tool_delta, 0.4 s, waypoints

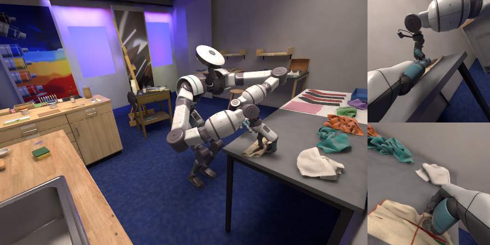R 432 582 837, 1 99 16, 68 11 -72, 16, tips 22 37 153, 30 72 155, 6 75 155. L 391 611 1076, 8 91 -41, -17 42 89, 35, tips 73 -128 92, 37 -177 119, 6 -189 126. Base. Camera 1407, -3 41 91, 100 8 0

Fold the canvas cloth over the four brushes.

R500494499500501500484t500508501i500489500m500491500 L501501500500500500499t500500500i500500500
